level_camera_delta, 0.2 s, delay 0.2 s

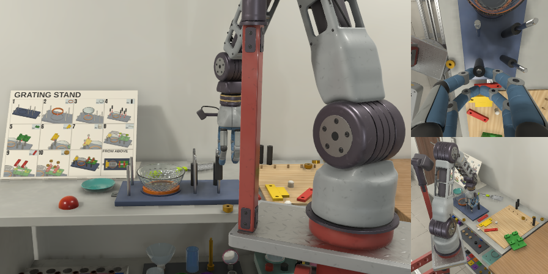R 65 326 1157, -3 100 0, -5 0 100, 10, tips 18 -13 146, 18 13 146, -18 6 143, -18 -5 143. Base. Camera 1281, 0 22 97, 100 0 0

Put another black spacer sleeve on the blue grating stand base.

R500539499500500500490t500512494i500481492m500491496r500509495 B500500500
